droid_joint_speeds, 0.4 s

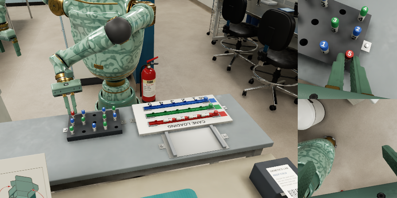R joints 14 124 -26 130 -91 64 -171, 320 -431 966, 0 0 -100, 0 -100 0, 110. L joints 106 12 -121 99 97 -109 -7, 538 130 894, 47 47 -75, 70 -71 0, 11. Torso joints 291. Base. Camera 1077 692 1457, -75 -32 -57, -39 92 0

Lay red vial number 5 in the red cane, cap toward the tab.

[0.00, 0.00, 0.00, 0.00, 0.00, 0.00, 0.00, 0.00, 0.11, 0.04, 0.05, 0.06, 0.12, -0.03, -0.02, 1.00, 0.000, 0.000, 0.000, 0.000]
